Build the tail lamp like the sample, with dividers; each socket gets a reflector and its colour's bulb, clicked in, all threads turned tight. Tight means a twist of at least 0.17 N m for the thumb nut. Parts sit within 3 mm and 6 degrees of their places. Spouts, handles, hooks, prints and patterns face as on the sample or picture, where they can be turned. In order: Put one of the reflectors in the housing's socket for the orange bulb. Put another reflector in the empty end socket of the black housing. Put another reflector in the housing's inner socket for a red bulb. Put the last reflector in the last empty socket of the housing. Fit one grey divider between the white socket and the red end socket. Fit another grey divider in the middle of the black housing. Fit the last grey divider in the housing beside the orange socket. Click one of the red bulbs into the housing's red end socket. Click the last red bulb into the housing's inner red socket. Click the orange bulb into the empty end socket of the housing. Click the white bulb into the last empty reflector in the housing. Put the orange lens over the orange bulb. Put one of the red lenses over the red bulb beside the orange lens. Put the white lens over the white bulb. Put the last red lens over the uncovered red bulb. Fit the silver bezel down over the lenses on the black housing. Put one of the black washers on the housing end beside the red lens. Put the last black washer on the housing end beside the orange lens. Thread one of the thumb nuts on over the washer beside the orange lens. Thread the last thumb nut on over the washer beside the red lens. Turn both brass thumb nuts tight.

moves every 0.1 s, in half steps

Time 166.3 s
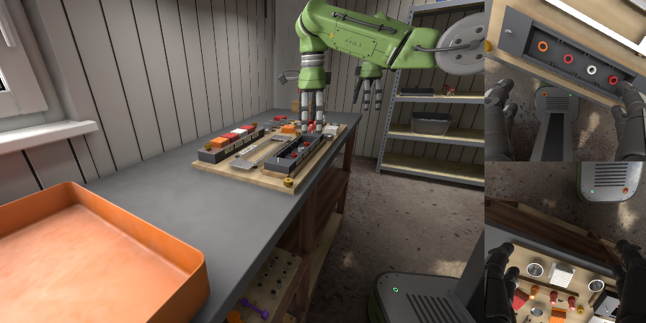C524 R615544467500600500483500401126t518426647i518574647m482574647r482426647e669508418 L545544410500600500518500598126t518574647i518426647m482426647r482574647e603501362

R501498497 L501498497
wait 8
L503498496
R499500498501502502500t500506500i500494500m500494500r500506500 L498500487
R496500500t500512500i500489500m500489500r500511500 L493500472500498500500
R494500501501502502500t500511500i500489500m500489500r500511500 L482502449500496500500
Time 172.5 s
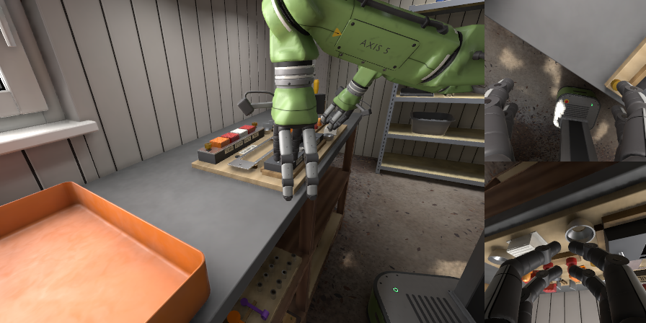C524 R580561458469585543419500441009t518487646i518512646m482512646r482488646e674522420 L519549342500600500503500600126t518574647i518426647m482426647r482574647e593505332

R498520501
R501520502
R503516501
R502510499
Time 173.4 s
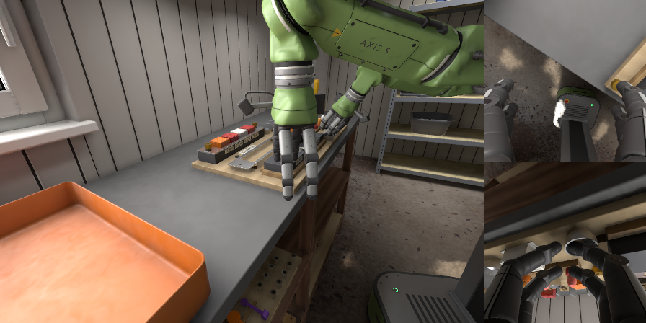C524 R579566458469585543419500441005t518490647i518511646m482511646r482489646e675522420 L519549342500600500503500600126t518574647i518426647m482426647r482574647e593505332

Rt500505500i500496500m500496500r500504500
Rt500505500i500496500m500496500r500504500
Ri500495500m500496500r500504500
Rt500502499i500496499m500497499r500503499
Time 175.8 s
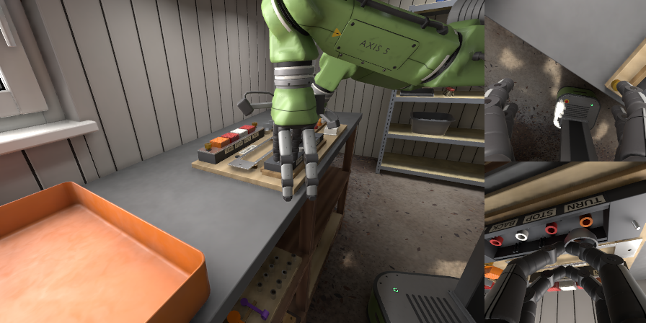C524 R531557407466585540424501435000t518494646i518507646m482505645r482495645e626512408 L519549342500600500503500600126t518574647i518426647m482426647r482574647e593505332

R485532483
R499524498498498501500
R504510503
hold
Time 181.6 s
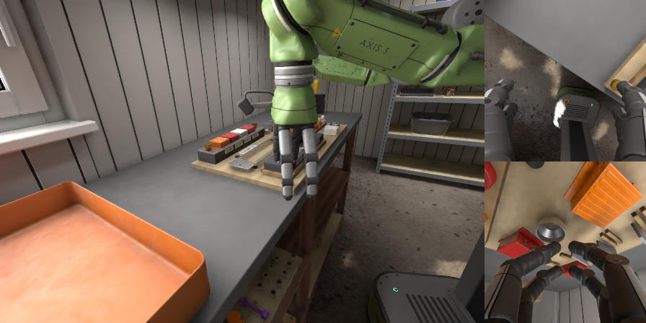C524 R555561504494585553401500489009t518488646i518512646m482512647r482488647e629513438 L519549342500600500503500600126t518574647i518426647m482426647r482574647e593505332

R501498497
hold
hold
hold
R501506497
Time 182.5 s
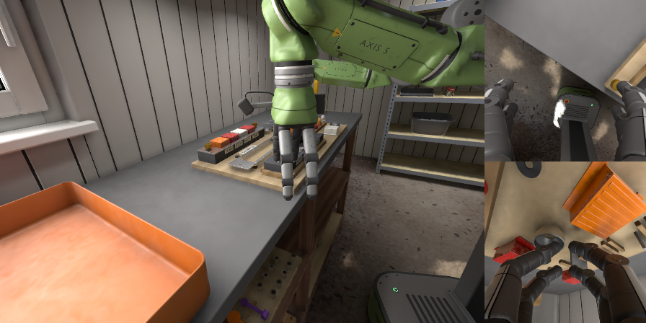C524 R554565503494585553401500489009t518488646i518512646m482512647r482488647e629514438 L519549342500600500503500600126t518574647i518426647m482426647r482574647e593505332

R504512498
R504506498
hold
R502498499
hold
Rt500502500i500498500m500497500r500503500
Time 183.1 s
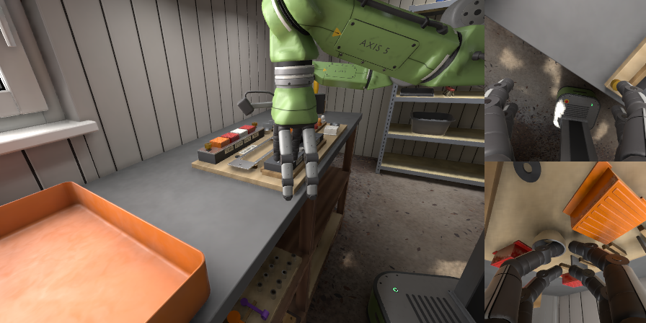C524 R554566503494585553401500489009t518488646i518512646m482512647r482488647e629514438 L519549342500600500503500600126t518574647i518426647m482426647r482574647e593505332

Rt500504500i500496500m500495500r500505500
Rt500504500
Rt500504500i500496500m500495500r500505500
Rt500504500i500496500m500496500r500504500
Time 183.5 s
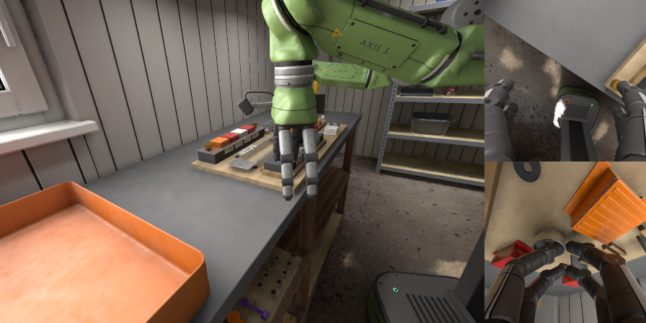C524 R554566503494585553401500489001t518492647i518509647m482507647r482493647e629514438 L519549342500600500503500600126t518574647i518426647m482426647r482574647e593505332

Rt500504500i500495500
Rt500503499i500495498m500495498r500505498
Rt500507496i500488494m500487494r500513494
Rt500512493i500481489m500481489r500519489
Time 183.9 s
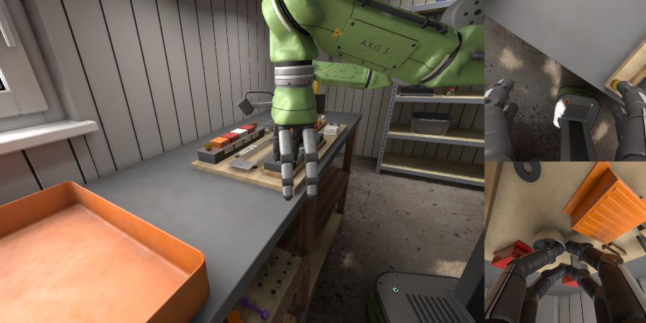C524 R554566503494585553401500489000t518493647i518507647m482506647r482494647e629514438 L519549342500600500503500600126t518574647i518426647m482426647r482574647e593505332

R502496499t500513493m500481489r500519489
R502486499t500513493i500481490m500480489r500520489
R501472497i500482491
R500450487
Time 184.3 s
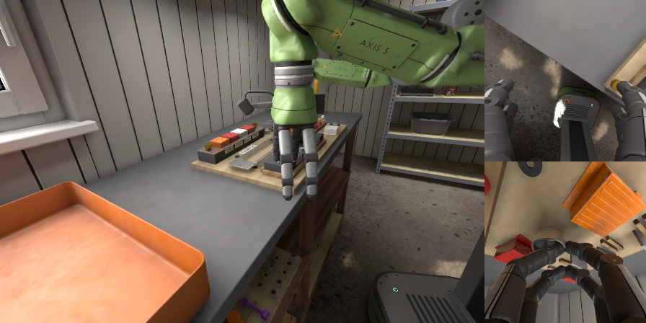C524 R554562503494585553401500489000t518494646i518506646m482505646r482495646e629514438 L519549342500600500503500600126t518574647i518426647m482426647r482574647e593505332

R499436471t500513494
R496442446500492500500
R492458419500484500500
R492478402500480500500
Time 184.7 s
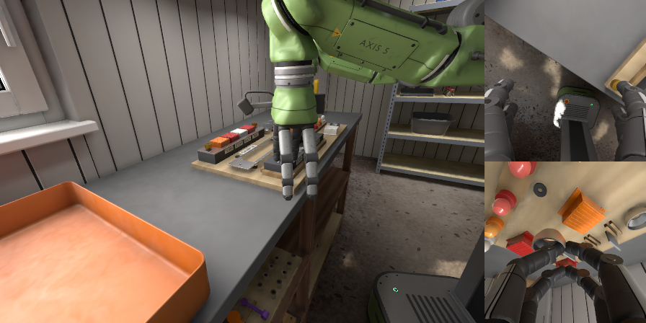C524 R553552492490585552401499483000t518494646i518506646m482505646r482495646e631514434 L519549342500600500503500600126t518574647i518426647m482426647r482574647e593505332

R490492393500480500500
R490498389499478498500
R489500390499478498500
R489500392500478500500
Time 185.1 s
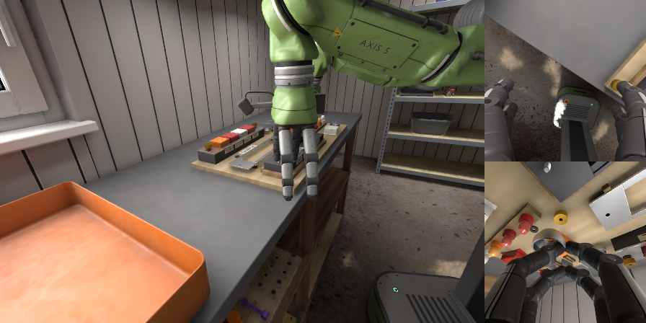C524 R550551468482585550406500467000t518494646i518506646m482505646r482495646e636516426 L519549342500600500503500600126t518574647i518426647m482426647r482574647e593505332

R489500392500478500500
R489502392500478500500
R490506398498480501500
R494524419497484499500
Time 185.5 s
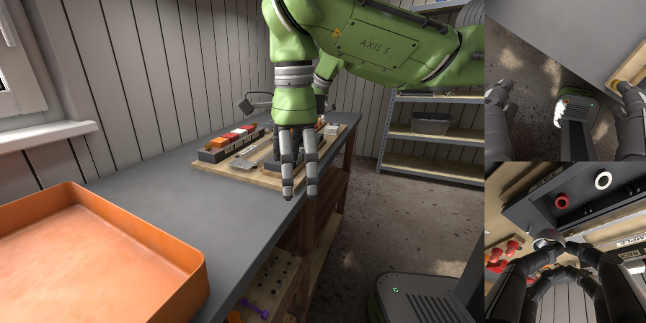C524 R547552442474584547413500451000t518494646i518506646m482505646r482495646e638518420 L519549342500600500503500600126t518574647i518426647m482426647r482574647e593505332

R497542444497490499500
R498542472
R500530491
R502516499
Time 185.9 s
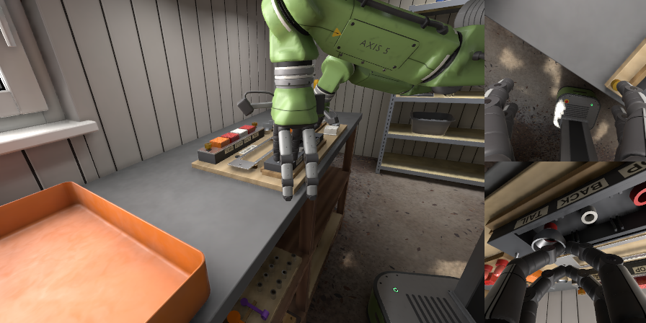C524 R546561436473585545414500449000t518494646i518506646m482505646r482495646e639519418 L519549342500600500503500600126t518574647i518426647m482426647r482574647e593505332

R503506501501498502500
hold
hold
R502500504
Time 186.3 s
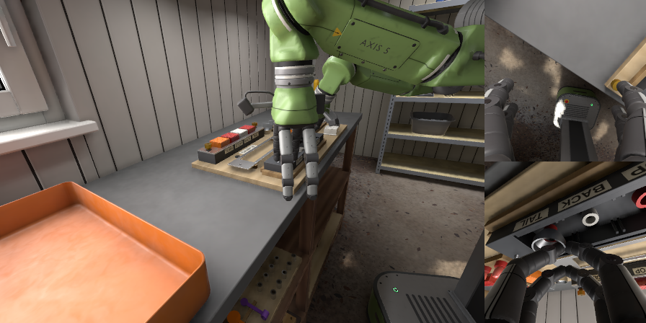C524 R546561437472585545415500448000t518494646i518506646m482505646r482495646e640519418 L519549342500600500503500600126t518574647i518426647m482426647r482574647e593505332

R503506505
R502510504
R501510502
R503508501
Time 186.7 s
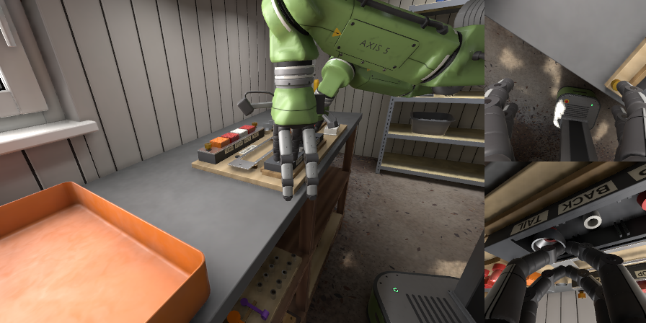C524 R546563437472585545415500448000t518494646i518506646m482505646r482495646e640519419 L519549342500600500503500600126t518574647i518426647m482426647r482574647e593505332

R503508501
hold
R503500501
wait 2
R502500499t500510495i500486494m500485493r500515493
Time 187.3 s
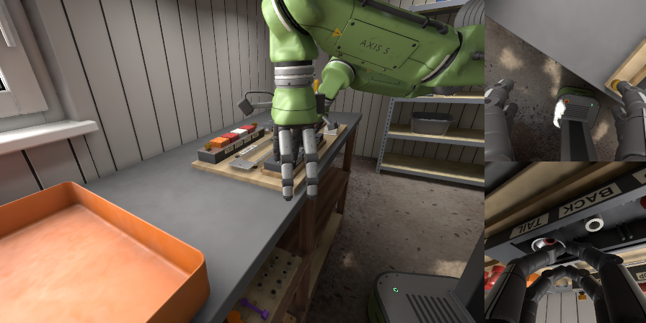C524 R546564437472585545415500448000t518494646i518506646m482505646r482495646e640519419 L519549342500600500503500600126t518574647i518426647m482426647r482574647e593505332

Rt500503498i500495498m500495498r500505498
Rt500499500i500501500m500501500r500499500
R503496501t500499500m500501500r500499500
Rt500498500i500502500m500501500r500498500
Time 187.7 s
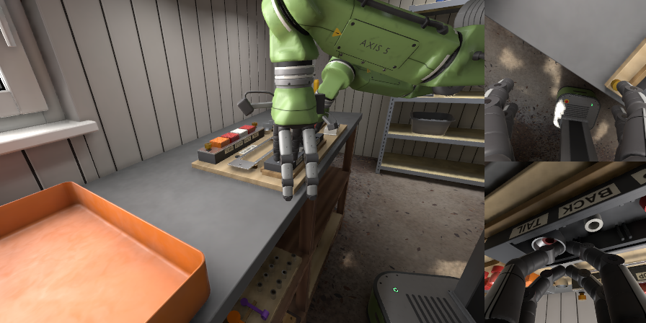C524 R546564437472585545415500448000t518492646i518508646m482507647r482493647e640519419 L519549342500600500503500600126t518574647i518426647m482426647r482574647e593505332

R503492501t500498500i500502500m500502500
R503484501t500496500i500504500m500503500r500497500
R501474502t500497500
R496460515500502500500i500502500m500503500r500497500
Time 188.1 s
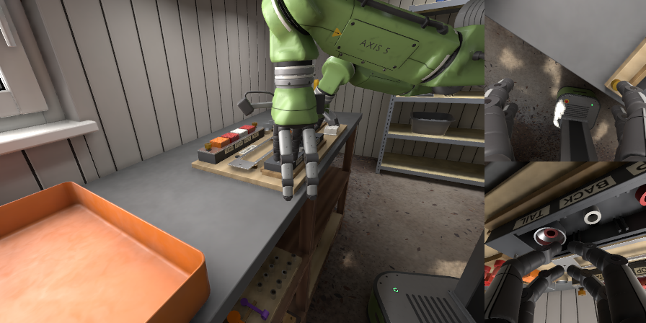C524 R546560438472585545415500448007t518488646i518512646m482510647r482490647e640519419 L519549342500600500503500600126t518574647i518426647m482426647r482574647e593505332

R489452532500504500500m500503500r500497500
R476468561499508498500
R468488585499512498500i500501500
R462498596500514500500
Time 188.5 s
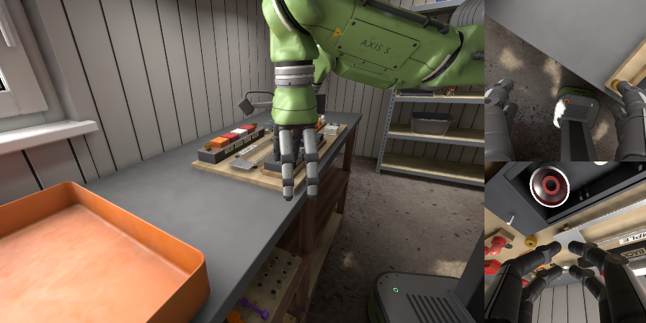C524 R542555450475585546412500453008t518488646i518512646m482512647r482488647e633516421 L519549342500600500503500600126t518574647i518426647m482426647r482574647e593505332

R463498598501514502500
R465498597501514502500
R464498595501514502500
R464498595500514500500
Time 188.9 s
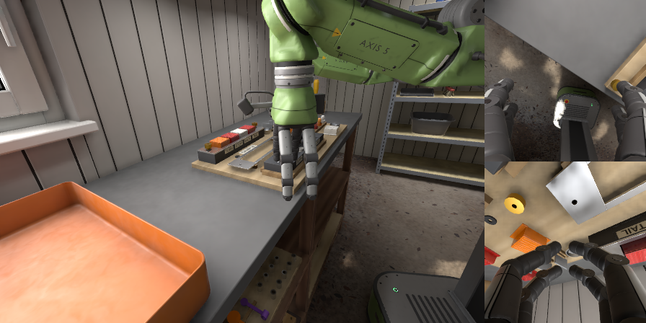C524 R532555474481585549407500464009t518488646i518513646m482512647r482488647e621511429 L519549342500600500503500600126t518574647i518426647m482426647r482574647e593505332

R465498593500514500500
R470508579501512502500
R477518562501508502500
R488522535501504502500
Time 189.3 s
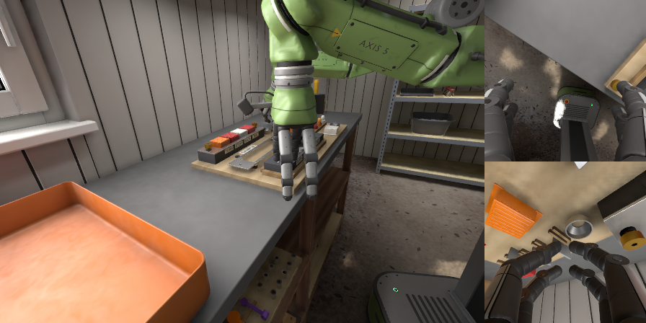C524 R526557489485585550404500471009t518488646i518513646m482512647r482488647e610503437 L519549342500600500503500600126t518574647i518426647m482426647r482574647e593505332

R496522511
R502514499
hold
hold
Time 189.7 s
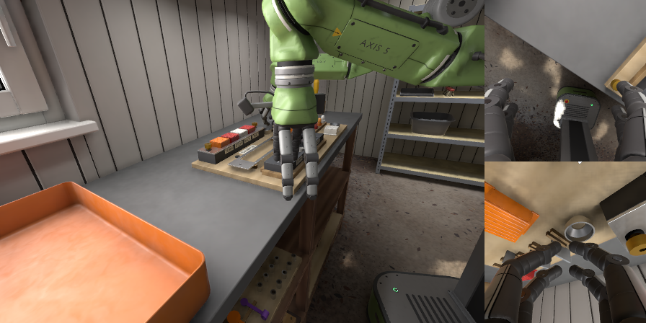C524 R525560491485585551404500472009t518488646i518513646m482512647r482488647e609502438 L519549342500600500503500600126t518574647i518426647m482426647r482574647e593505332

R504498498
hold
R502500499
R501504497
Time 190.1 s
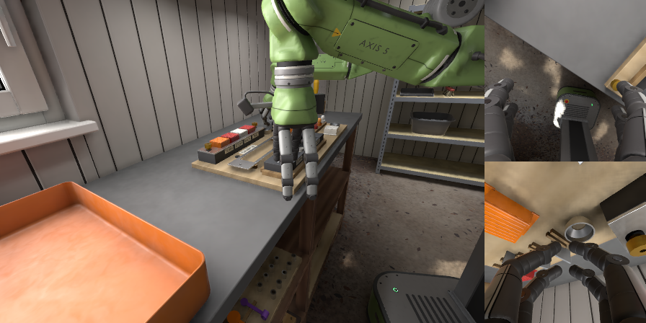C524 R525561491485585551404500472009t518488646i518513646m482512647r482488647e610502438 L519549342500600500503500600126t518574647i518426647m482426647r482574647e593505332

R503512496
R503518496
R503520496
R502518499
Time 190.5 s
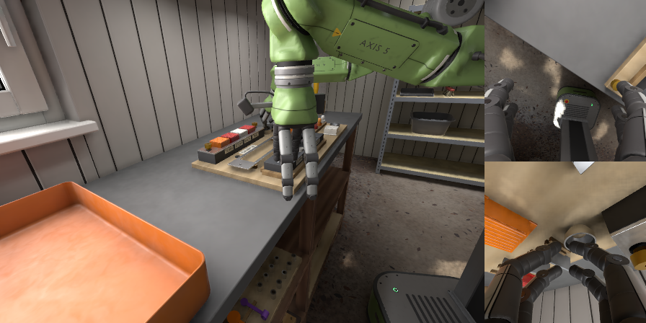C524 R525565490485585551404500472009t518488646i518513646m482512647r482488647e609502437 L519549342500600500503500600126t518574647i518426647m482426647r482574647e593505332

R502514499
hold
hold
hold
hold
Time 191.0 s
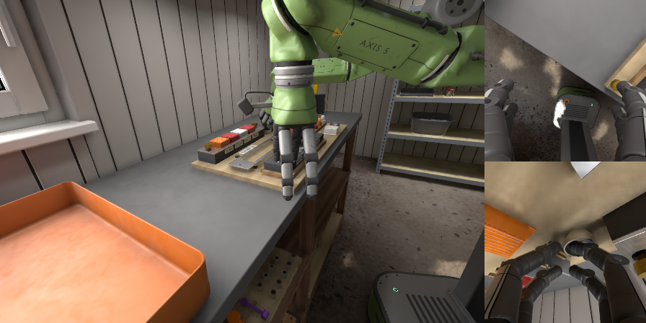C524 R525566490485585551404500472009t518488646i518513646m482512647r482488647e609502438 L519549342500600500503500600126t518574647i518426647m482426647r482574647e593505332

hold
Rt500502500i500498500m500497500r500503500
Rt500505500i500496500m500494500r500506500
Ri500496500
Rt500505500i500495500m500494500r500506500
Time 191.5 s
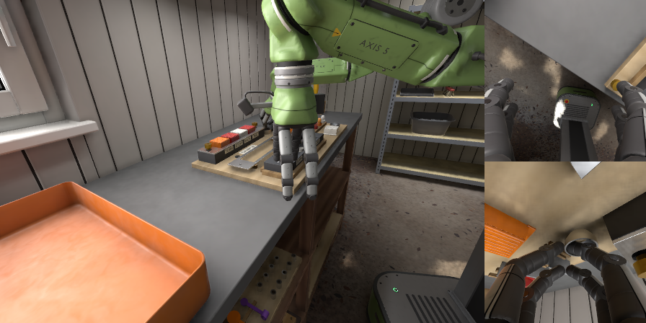C524 R525566490485585551404500472001t518492646i518509647m482508647r482492647e609502438 L519549342500600500503500600126t518574647i518426647m482426647r482574647e593505332

Rt500504500i500495500
Rt500501500i500499500m500498499r500502499
Rt500505497i500492496m500491495r500509495
Rt500510494i500485492m500484491r500516491
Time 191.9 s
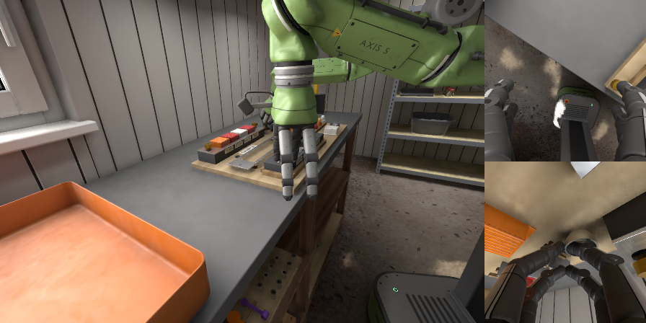C524 R525566490485585551404500472000t518494646i518508646m482506647r482494647e609502438 L519549342500600500503500600126t518574647i518426647m482426647r482574647e593505332

Rt500513493i500480489m500480489r500520489
Ri500482491
R504488500i500482491
R504474498
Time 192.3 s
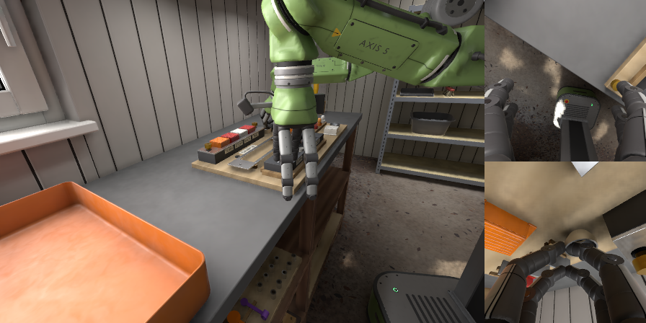C524 R525565490485585551404500472000t518494646i518507646m482505646r482495646e609502438 L519549342500600500503500600126t518574647i518426647m482426647r482574647e593505332

R504456489
R506444477
R511450450500494500500
R517464425500488500500
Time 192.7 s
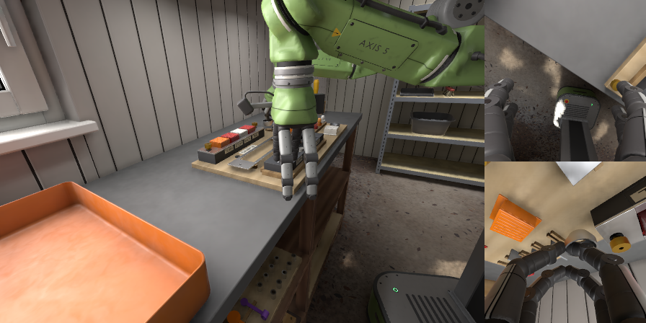C524 R527555482483585550405499469000t518494646i518507646m482505646r482495646e612504435 L519549342500600500503500600126t518574647i518426647m482426647r482574647e593505332

R520482408499484498500
R519494402499482498500
R521498401502482499500
R520500399500482500500
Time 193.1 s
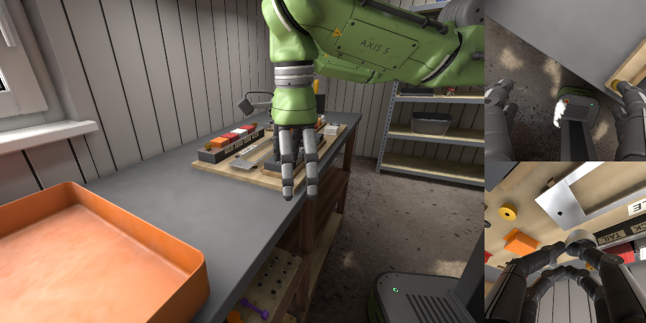C524 R531553461476585548410500456000t518494646i518507646m482505646r482495646e621511426 L519549342500600500503500600126t518574647i518426647m482426647r482574647e593505332

R520500399500482500500
R521500401500482500500
R521500401499482498500
R519500402499482498500
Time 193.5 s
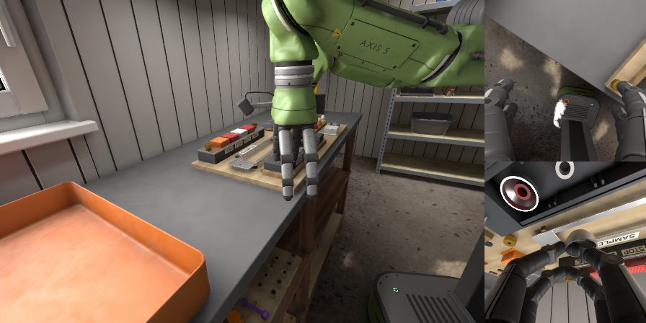C524 R534553439470585544417500444000t518494646i518507646m482505646r482495646e628514419 L519549342500600500503500600126t518574647i518426647m482426647r482574647e593505332

R519500402500482500500
R519504406500484500500
R516518423498488501500
R511532446497490499500
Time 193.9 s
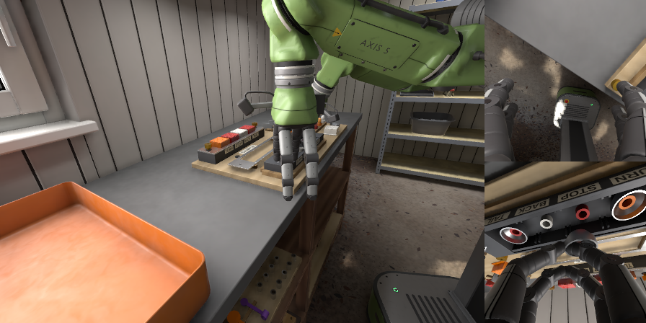C524 R538556420466585541424500436000t518494646i518507646m482505646r482495646e633516414 L519549342500600500503500600126t518574647i518426647m482426647r482574647e593505332

R508534471
R505526491500498500500
R502514499
hold
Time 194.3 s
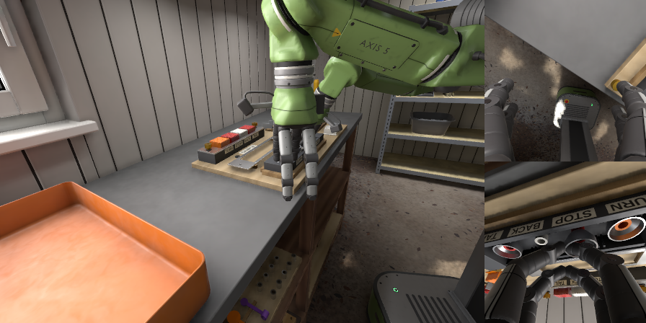C524 R538561418465585540425500434000t518494646i518507646m482505646r482495646e634517413 L519549342500600500503500600126t518574647i518426647m482426647r482574647e593505332

R503498501498500501500
hold
hold
R503502501
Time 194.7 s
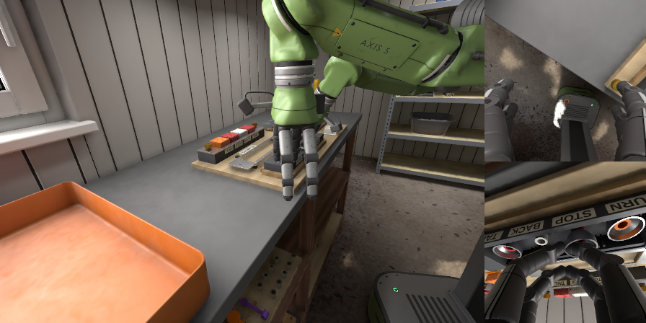C524 R538561418465585540425500434000t518494646i518507646m482505646r482495646e634517413 L519549342500600500503500600126t518574647i518426647m482426647r482574647e593505332

R503508501
R503510501
R503508501
R503508501
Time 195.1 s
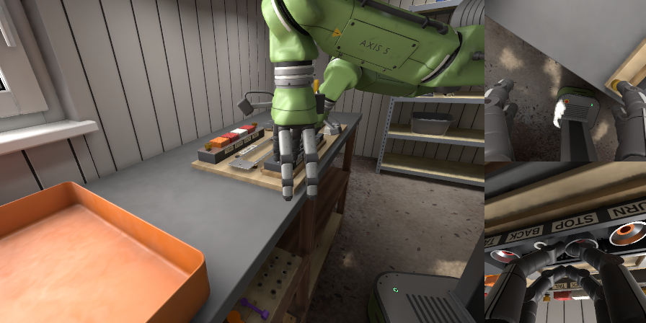C524 R538563418465585540425500434000t518494646i518507646m482505646r482495646e634517413 L519549342500600500503500600126t518574647i518426647m482426647r482574647e593505332

R503508501
hold
hold
hold
R502500499t500506498i500491496m500490496r500510496
